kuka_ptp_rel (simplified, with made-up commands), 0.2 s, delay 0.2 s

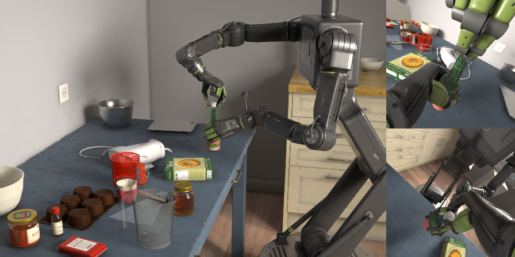R joints 89 3 -102 53 127 -102 -125, 456 -17 225, -1 0 -100, -100 8 1, 20, tips 15 27 125, 23 61 125, 6 62 125, -10 43 56, -22 42 51. L joints 10 15 -54 103 -38 -52 127, 469 -26 103, 52 -66 -54, -81 -58 -7, 32, tips 19 -19 124, 24 -62 125, 4 -68 126, -12 -72 122, -27 -67 109. Torso joints 453. Camera 588 2037 753, -2 -96 -29, -100 3 -1

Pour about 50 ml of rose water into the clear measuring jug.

R: PTP_REL {A1 -0.68, A2 -0.04, A3 -0.09, A4 -0.17, A5 -0.51, A6 0.41, A7 -0.29}
R: GRIP(5.1)
L: GRIP(16.6)
